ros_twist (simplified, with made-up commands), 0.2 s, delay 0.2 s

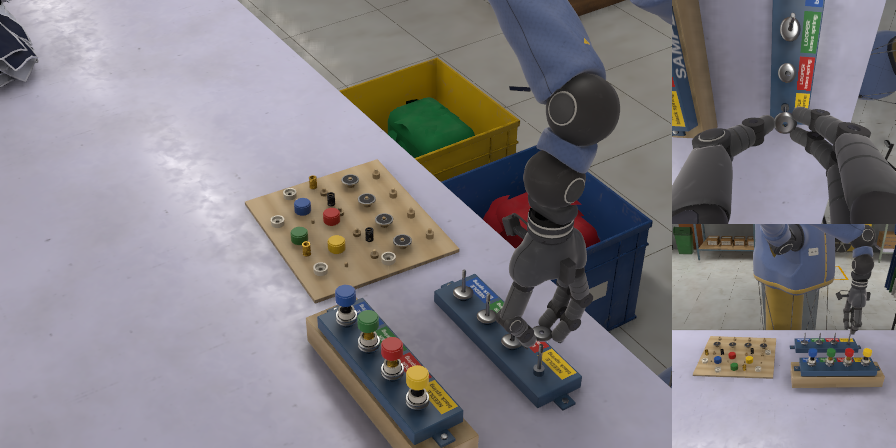R 700 -372 1014, 0 1 -100, -79 62 1, 21, tips 0 -23 176, 15 20 178, -15 19 178. Base. Camera 1848 -162 2124, -71 -32 -62, -38 92 -4

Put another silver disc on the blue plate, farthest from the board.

twist: {linear: {x: 0.000, y: -0.004, z: -0.016}, angular: {x: 0.00, y: 0.00, z: 0.00}}
gripper: {position: 0.006}
thumb: {thumb_x: 0.000, thumb_y: 0.000, thumb_z: 0.000}
index: {index_x: 0.000, index_y: 0.000, index_z: 0.000}
middle: {middle_x: 0.000, middle_y: 0.000, middle_z: 0.000}
cmd_vel: {linear: {x: 0.000, y: 0.000}, angular: {z: 0.00}}
